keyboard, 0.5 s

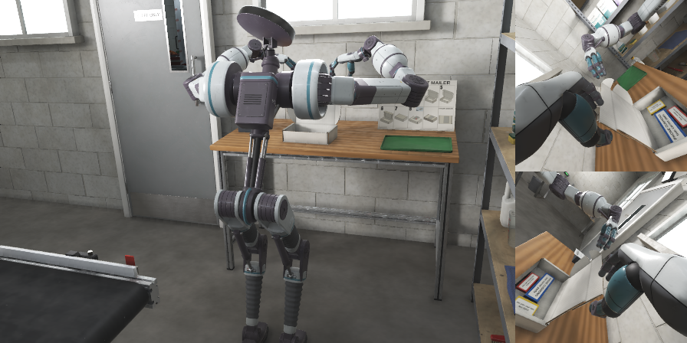R 428 362 2548, -22 91 37, -84 -36 40, 62, tips 22 17 154, 30 99 154, 6 99 155. L 154 361 2671, 42 90 8, -86 37 36, 62, tips 21 -17 153, 30 -99 154, 6 -99 154. Base. Camera 1519, -2 33 95, 100 5 0

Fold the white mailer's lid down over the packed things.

R> d23 f16 w45 k14 e11 j10 L> d20 f16 w47 k17 q11 j3 x1
